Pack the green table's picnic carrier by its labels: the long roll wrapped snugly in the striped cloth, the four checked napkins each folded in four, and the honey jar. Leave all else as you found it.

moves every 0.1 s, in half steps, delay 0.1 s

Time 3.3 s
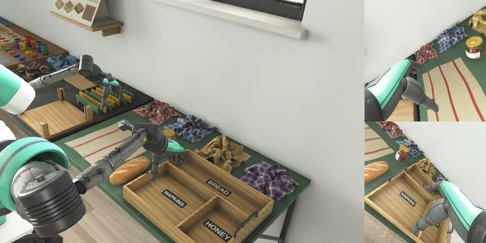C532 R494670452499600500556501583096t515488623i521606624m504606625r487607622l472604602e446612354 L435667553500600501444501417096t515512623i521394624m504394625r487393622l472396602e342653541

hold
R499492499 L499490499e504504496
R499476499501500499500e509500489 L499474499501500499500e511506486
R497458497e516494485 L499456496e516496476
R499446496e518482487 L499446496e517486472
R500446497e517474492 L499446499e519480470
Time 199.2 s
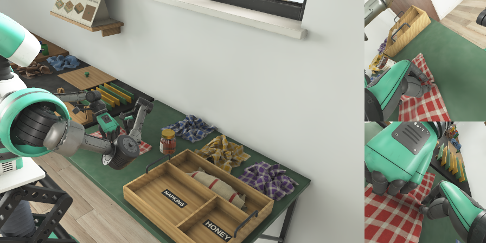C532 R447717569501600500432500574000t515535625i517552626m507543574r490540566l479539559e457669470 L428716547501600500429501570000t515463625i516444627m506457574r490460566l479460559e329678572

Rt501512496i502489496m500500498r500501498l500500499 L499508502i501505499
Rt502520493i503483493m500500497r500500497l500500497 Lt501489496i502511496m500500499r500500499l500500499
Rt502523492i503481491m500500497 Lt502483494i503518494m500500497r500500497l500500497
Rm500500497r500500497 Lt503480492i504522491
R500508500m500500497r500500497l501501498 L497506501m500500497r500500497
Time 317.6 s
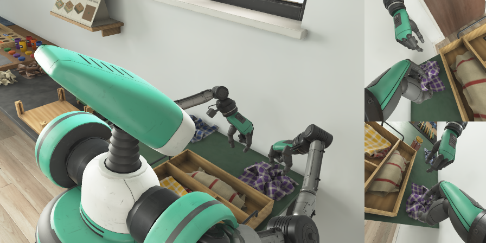C532 R591680468504600503448499585021t515522624i515571625m507544574r490540566l478540560e572655375 L562679496503600505414500551020t515478624i515429626m506456574r490459566l479461559e465647483

R500556500497500501500e500574510 L502558501e515588496
R501550503e503570509 L502550504e511582498
R500540500e504564508 L500540500e510576500
R498522499e510558507 L497524498e511568502
R497502498501500498500e505532506 L498502496503500499500e510542500
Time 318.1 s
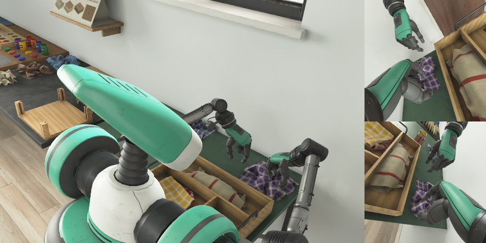C532 R591693468504600502448500585021t515522624i515571625m507544574r490540566l478540560e572672377 L563692497502600504414500551020t515478624i515429626m506456574r490459566l479461559e468668482

Le507514497
L501490498501500498500
hold
hold
R502502501 L506510502
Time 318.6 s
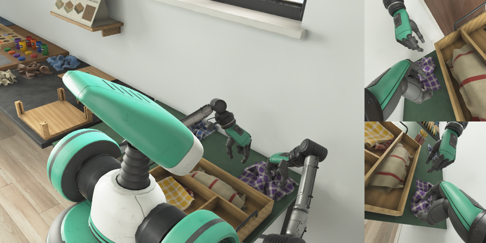C532 R591692468504600503448500585021t515522624i515571625m507544574r490540566l479540560e573676378 L562691496503600505414500551020t515478624i515429626m506456574r490459566l479461559e469673482

L513518502499498502500
L523524501
L530530502498498499500
L530536502498498499500
L528540502499496502500
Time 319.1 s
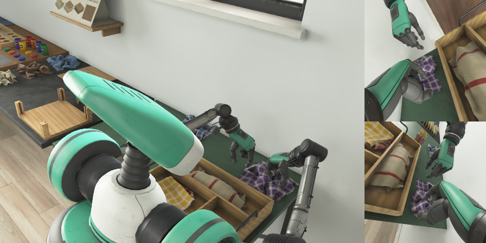C532 R591692468504600503448500585021t515522624i515571625m507544574r490540566l478540560e573676378 L568697497502600504413500550020t515478624i515429626m506456574r490459566l479461559e473673480

L520542502499496502500
L514544500
L507548500500496500500
L506546499
L503538499
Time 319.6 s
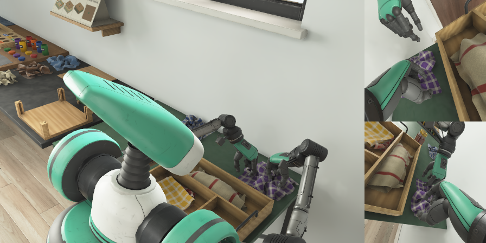C532 R591692468504600503448500585021t515522624i515571625m507544574r490540566l478540560e573676378 L572709497501600503412499547020t515478624i515429626m506456574r490459566l479461559e477674477

L500528500
hold
hold
hold
L500500500500498500500
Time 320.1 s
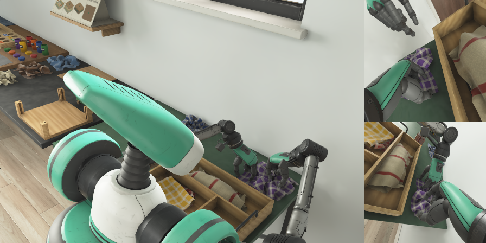C532 R591692468504600503448500585021t515522624i515571625m507544574r490540566l479540560e573676378 L572714497501600503412500547020t515478624i515429626m506456574r490459566l479461559e477676476

hold
L502504497
L505506493
L507510493501500498500
L507508493
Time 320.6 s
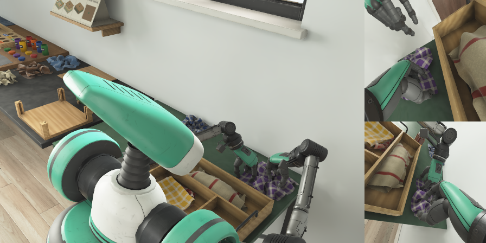C532 R591693468504600503448500585021t515522624i515571625m507544574r490540566l478540560e573676378 L573715496501600503411500546020t515478624i515429626m506456574r490459566l479461559e477676475

L505506496
hold
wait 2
L498500499
L498502499
L498504499
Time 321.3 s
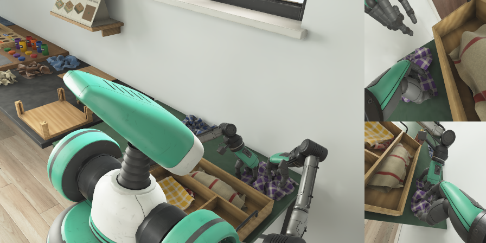C532 R591693468504600503448500585021t515522624i515571625m507544574r490540566l478540560e573676378 L574716496502600503411500546020t515478624i515429626m506456574r490459566l479461559e477677475

L500506500
L500506500
hold
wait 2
R500500500 Lt500495500i500505500
hold
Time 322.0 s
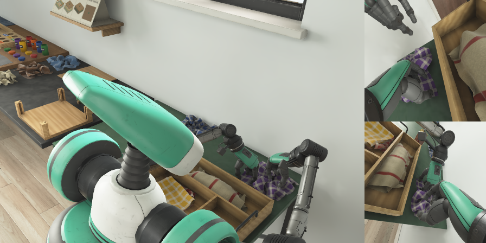C532 R591693468504600503448500585021t515522624i515571625m507544574r490540566l478540560e573676378 L574716496502600503411500546020t515478624i515429625m506456574r490459566l479461559e477677474

hold
L500508500t500495500i500506500
hold
L498506499t500495500i500506500
L497506501t500495500i500507500
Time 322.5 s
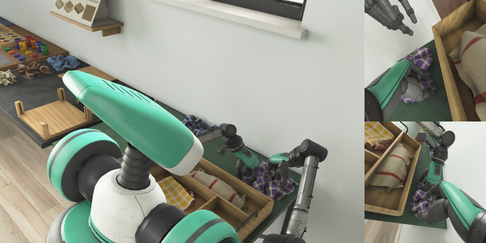C532 R591692468504600503448500585021t515522624i515571625m507544574r490540566l478540560e573676378 L575716495502600503411501546011t515472625i515434626m506456574r490459566l479461559e478677474

Lt500495500i501507500
Lt500495500i501508500
Lt500495500i501508499
Lt500495500i501508499
Lt500495500i501508499
